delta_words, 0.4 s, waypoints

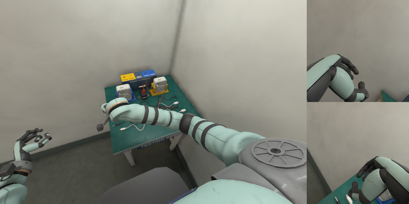R -210 475 293, -19 98 2, -63 -14 76, 6, tips 15 26 90, 15 53 91, 5 37 62. L -400 416 185, 39 19 90, 91 4 -41, 12, tips 14 -22 91, 15 -56 92, 5 -36 62. Base. Head -21 45. Camera 1386, 3 77 64, 100 -4 0

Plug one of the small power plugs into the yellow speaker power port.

R near 1 tipaway 0 open 1t500500500i500499501m500500500 L left 1 tipaway 0t500500500i500500500m500500500 B467464401
